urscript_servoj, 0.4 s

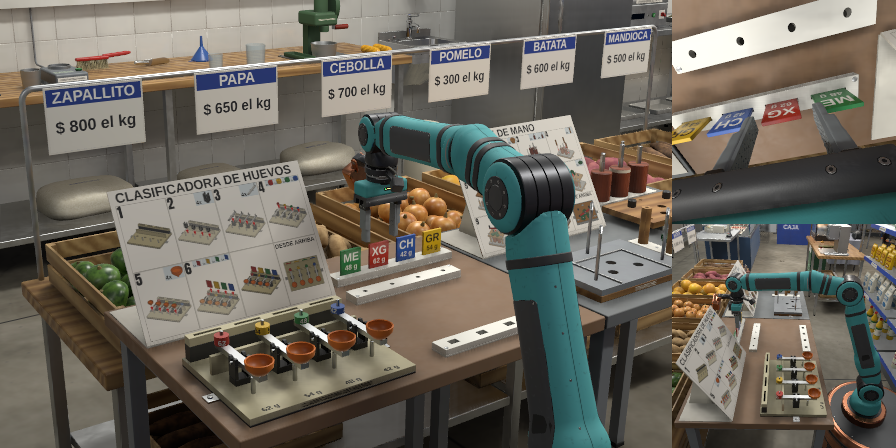R joints 4 16 80 0 83 -12, 824 -52 100, 0 1 -100, -14 99 1, 64. Camera -842 872 767, 85 -42 -32, -44 -90 0
servoj([0.0696, 0.2876, 1.3997, 0.0058, 1.4545, -0.2070])
rq_move(106)

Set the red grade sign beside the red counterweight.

servoj([0.0764, 0.3074, 1.3762, 0.0031, 1.4527, -0.2140])
